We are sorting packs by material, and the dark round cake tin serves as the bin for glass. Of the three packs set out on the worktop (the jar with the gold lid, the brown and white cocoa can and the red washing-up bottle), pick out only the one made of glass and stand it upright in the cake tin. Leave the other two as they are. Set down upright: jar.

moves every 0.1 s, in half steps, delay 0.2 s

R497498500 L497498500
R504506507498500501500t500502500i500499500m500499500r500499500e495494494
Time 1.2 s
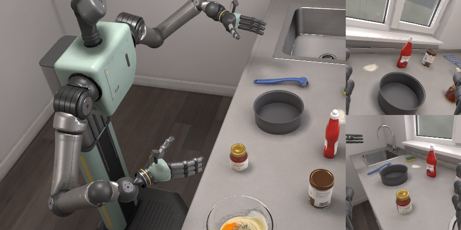C542 R475768498578507562562503422126t500425645i523574647m500574647r477574647e364803484 L548770661560510421424478439126t500576645i523426647m500426647r477426647e438796714

R515518517495500504500t500507502i500496501m500496501r500496501e488484486
R529532533491498511500t500501500i500499500m500499500r500499500e499478477
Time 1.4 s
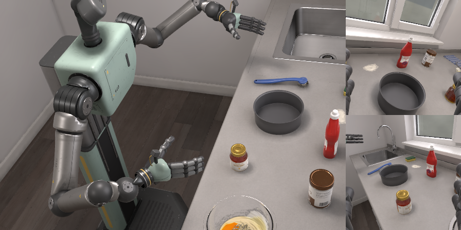C542 R476769498578508562562503422126t500425645i523573647m500573647r477573647e363802484 L548770661560510421424478439126t500576645i523426647m500426647r477426647e438796714

R545544548485498516500t500504502i500498501m500498501r500498501
R553552557480498520500t500512503i500494502m500494502r500494502
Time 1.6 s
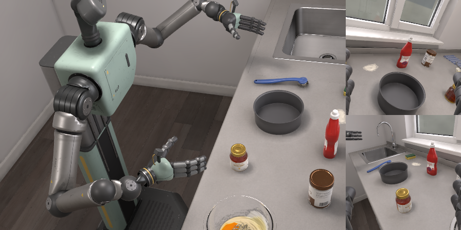C542 R479773502577513562563503422125t500428646i523571647m500571647r477571647e363800481 L548769661560510421424478439126t500576645i523426647m500426647r477426647e438796714

R557554562479498524500t500501500i500500499m500500499r500500499
R556552560476496527500t500507502i500497501m500497501r500497501
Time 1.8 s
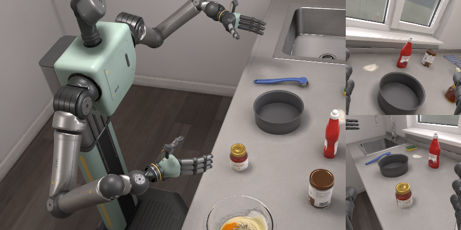C542 R485779508575523562563502422123t500430647i523570648m500570648r477570648e367798478 L548770661560510421424478439126t500576645i523426647m500426647r477426647e438796714

R554548559476496527500t500512502i500494501m500494501r500494501
R554548559474498525500t500495497i500502499m500502499r500502499
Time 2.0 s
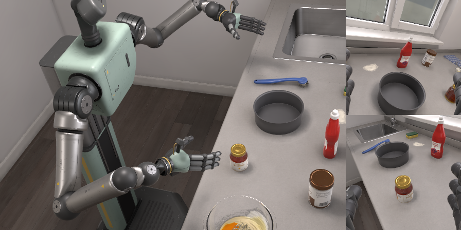C542 R491785515571536560564502423119t500433647i523569648m500569648r477569648e375795474 L548770661560510421424478439126t500576645i523426647m500426647r477426647e438796714

R553550560473498527500e609464479
R553554560476496527500i500505498m500505498r500505498e612454482
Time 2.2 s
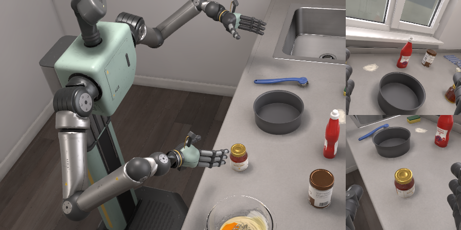C542 R498791521567548557565501424109t500439649i523566649m500566649r477566649e386792471 L548770661560510421424478439126t500576645i523426647m500426647r477426647e438796714

R553558557477496525500e612452492
R549560553477498523500t500497499e609462508
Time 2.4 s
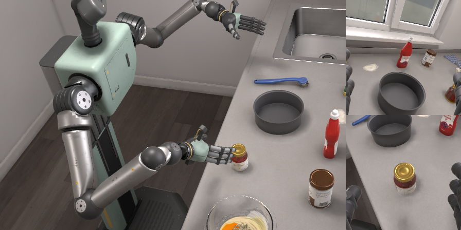C542 R504797527561559553566501425122t500431646i523570647m500570647r477570647e398787469 L548770661560510421424478439126t500576645i523426647m500426647r477426647e438796714

R540556542480498517500e584472514
R526546530486498512500e557482514
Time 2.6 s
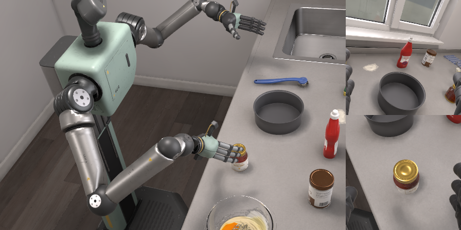C542 R510804533554569548566500425124t500429645i523570647m500570647r477570647e410783470 L549770661560510421424478439126t500576645i523426647m500426647r477426647e438796714

R513532515492500507500e532494512
R502518506
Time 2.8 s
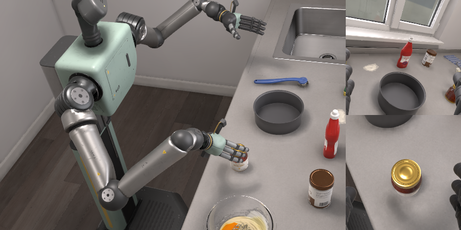C542 R513810537550574545567500426125t500428645i523570647m500570647r477570647e417781472 L549770661560510421424478439126t500576645i523426647m500426647r477426647e438796714

R498506501498500501500
hold
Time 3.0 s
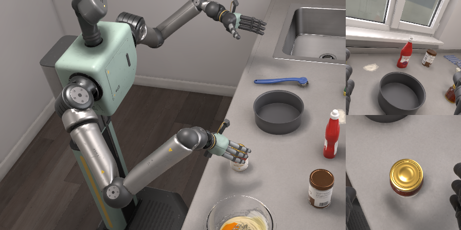C542 R514813538549575544567500426125t500428645i523571647m500571647r477571647e418781472 L548770661560510421424478439126t500576645i523426647m500426647r477426647e438796714

hold
hold
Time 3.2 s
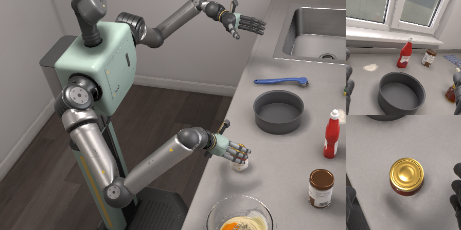C542 R514813538549576544567500426125t500428645i523571647m500571647r477571647e419781473 L548770661560510421424478439126t500576645i523426647m500426647r477426647e438796714

hold
R496496498
R495496497
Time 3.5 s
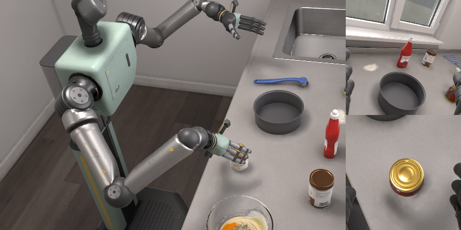C542 R514813538549576544567500426126t500428645i523571647m500571647r477571647e419781473 L548770661560510421424478439126t500576645i523426647m500426647r477426647e438796714

hold
R496498498
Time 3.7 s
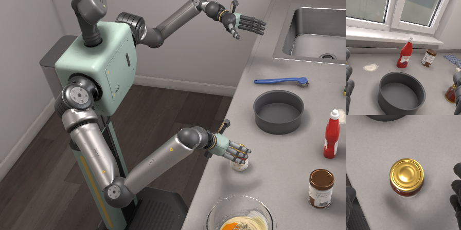C542 R514813538549576544567500426126t500428645i523571647m500571647r477571647e419781473 L548770661560510421424478439126t500576645i523426647m500426647r477426647e438796714

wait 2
R503516503t500503500i500498500m500498500r500498500
R509536508t500507500i500494500m500494500r500494500
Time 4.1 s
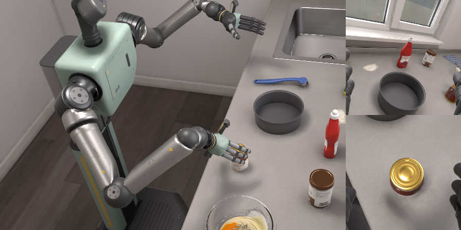C542 R514813538549576544567500426126t500428645i523571647m500571647r477571647e419781473 L548770661560510421424478439126t500576645i523426647m500426647r477426647e438796714

R518556514502500499500t500510500i500491500m500491500r500491500
R522568516502502499500t500511500i500490500m500490500r500490500
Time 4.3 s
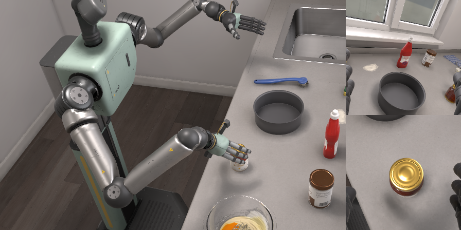C542 R514815538549576544567500426123t500429645i523569647m500569647r477569647e419783474 L548770661560510421424478439126t500576645i523426647m500426647r477426647e438796714

R517566517t500509500i500490500m500490500r500490500
R513552512t500507500i500489500m500489500r500489500
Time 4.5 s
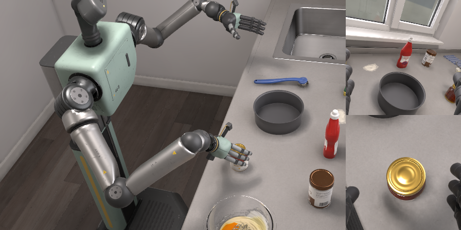C542 R517822540549575544567500426111t500435645i523563647m500563647r477563647e419786477 L548770661560510421424478439126t500576645i523426647m500426647r477426647e438796714

R507534508t500505500i500489500m500489500r500489500
R501522504t500506500i500489500m500489500r500489500
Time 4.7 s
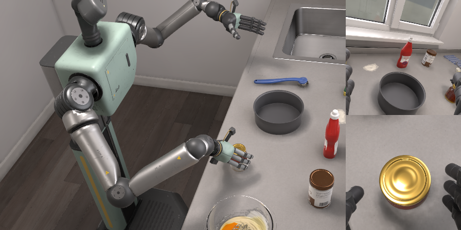C542 R519829542549575544567500425099t500440645i523557647m500557647r477557647e419789479 L548770661560510421424478439126t500576645i523426647m500426647r477426647e438796714

R501510502t500507500i500489500m500489500r500489500
Rt500508500i500488500m500488500r500488500
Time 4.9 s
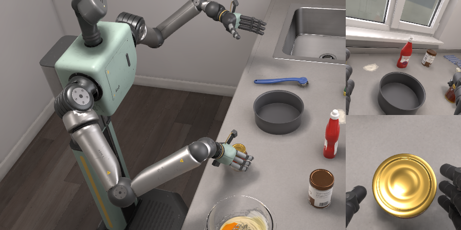C542 R520833543549575544567500425090t500443645i523551647m500551647r477551647e419790480 L548770661560510421424478439126t500576645i523426647m500426647r477426647e438796714

Rt500509500i500488500m500488500r500488500
Rt500509500i500488500m500501500r500488500
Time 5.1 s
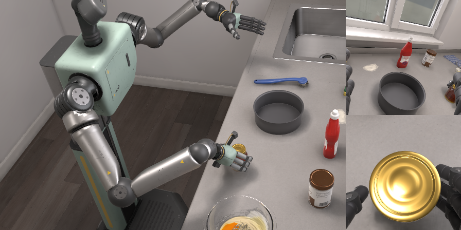C542 R521834543549575544566500425080t500446645i523544647m500544647r477544647e419790480 L548770661560510421424478439126t500576645i523426647m500426647r477426647e438796714

Rt500510500i500488500r500502500
Rt500510500i500488500
